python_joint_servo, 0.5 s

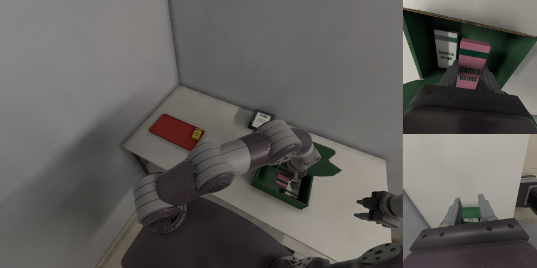R joints 35 17 42 90 19 22 -143, 410 -405 170, 21 0 -98, -98 -1 -21, 40. L joints -41 61 11 67 -6 37 46, 460 -146 89, 10 0 -100, 1 100 0, 49. Torso joints 798. Base. Head 29 54. Camera 6 32 844, 51 28 -81, 48 -88 0
right.servo_j([0.617, 0.305, 0.730, 1.568, 0.328, 0.386, -2.496])
right.gripper.move(0.040)
left.servo_j([-0.723, 1.064, 0.195, 1.173, -0.108, 0.639, 0.800])
left.gripper.move(0.049)
torso.move(0.798)
base.move(0.000, 0.000, 0.000)
head.move(0.499, 0.950)

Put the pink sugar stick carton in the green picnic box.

right.servo_j([0.617, 0.304, 0.731, 1.569, 0.328, 0.386, -2.497])
left.servo_j([-0.721, 1.224, 0.202, 1.060, -0.117, 0.580, 0.810])
left.gripper.move(0.048)
head.move(0.499, 0.951)
